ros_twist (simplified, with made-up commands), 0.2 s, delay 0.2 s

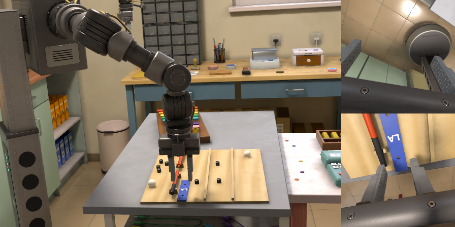R 196 -738 871, 0 0 -100, 83 -56 0, 37. L 497 307 1156, 0 0 -100, -34 -94 0, 110. Base. Camera -386 -1871 1413, 43 86 -27, 89 -46 -7

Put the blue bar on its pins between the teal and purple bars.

right_twist: {linear: {x: -0.006, y: -0.008, z: -0.006}, angular: {x: 0.00, y: 0.00, z: 0.00}}
right_gripper: {position: 0.037}
left_twist: {linear: {x: 0.000, y: 0.000, z: 0.000}, angular: {x: 0.00, y: 0.00, z: 0.00}}
left_gripper: {position: 0.110}
cmd_vel: {linear: {x: 0.000, y: 0.000}, angular: {z: 0.00}}
